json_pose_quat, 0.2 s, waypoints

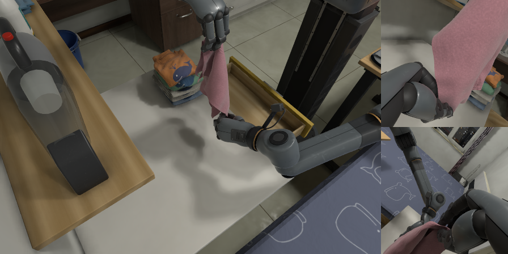R 537 30 1106, -1 11 -99, -7 99 11, 0, tips 18 44 120, 25 60 124, 6 59 124, -13 55 121. L 504 87 853, -46 -69 -56, -83 55 0, 0, tips 16 -40 125, 24 -52 125, 6 -50 126, -13 -47 121. Base. Camera 879 423 1496, -34 -47 -82, -81 58 0
{"right": {"position": [0.537, 0.030, 1.106], "rotation": [0.001, 0.037, -0.998, -0.055], "gripper": 0.000, "thumb": [0.018, 0.044, 0.120], "index": [0.025, 0.060, 0.124], "middle": [0.006, 0.059, 0.124], "ring": [-0.013, 0.055, 0.121]}, "left": {"position": [0.504, 0.087, 0.853], "rotation": [0.415, 0.418, -0.778, 0.220], "gripper": 0.000, "thumb": [0.016, -0.040, 0.125], "index": [0.024, -0.052, 0.125], "middle": [0.006, -0.050, 0.126], "ring": [-0.013, -0.047, 0.121]}, "base": [0.000, 0.000, 0.000]}

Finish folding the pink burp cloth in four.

{"right": {"position": [0.535, 0.026, 1.104], "rotation": [0.001, 0.028, -0.998, -0.055], "thumb": [0.019, 0.055, 0.116], "index": [0.024, 0.049, 0.120], "middle": [0.006, 0.055, 0.122]}, "left": {"position": [0.510, 0.098, 0.860], "rotation": [0.407, 0.412, -0.787, 0.210], "thumb": [0.019, -0.066, 0.114], "index": [0.023, -0.036, 0.119], "middle": [0.006, -0.043, 0.122], "ring": [-0.012, -0.047, 0.121]}}
